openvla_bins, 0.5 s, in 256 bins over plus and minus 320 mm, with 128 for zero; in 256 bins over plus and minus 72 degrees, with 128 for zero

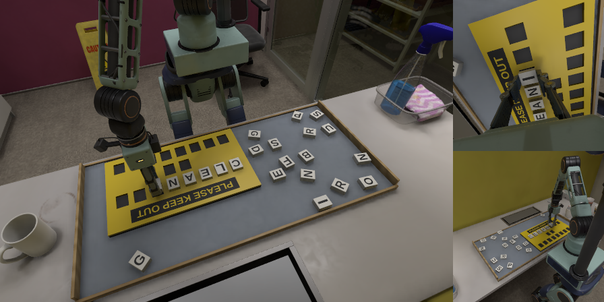R -208 90 716, 4 66 75, -34 -70 63, 41. Base. Camera 1400, -4 -67 -74

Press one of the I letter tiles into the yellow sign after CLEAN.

128 131 131 128 128 128 55 128 128 128
